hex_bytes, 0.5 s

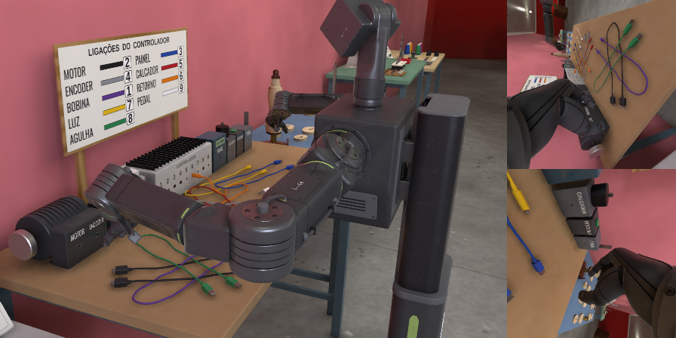R 112 515 1928, 46 71 54, -75 -2 66, 18, tips 13 18 104, 13 61 105, 5 37 62, -8 34 56, -18 33 50. L -262 484 964, -51 82 27, -47 0 -88, 17, tips 13 -18 105, 13 -60 106, 6 -36 62, -8 -33 56, -18 -33 50. Base. Camera 652, 1 33 94, 100 -2 0

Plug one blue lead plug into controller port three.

A458639B78097FC800C618008008008008008008008008008008008008008008007FE802804800800800C82800800800800800800800800800800800800800800800800800800
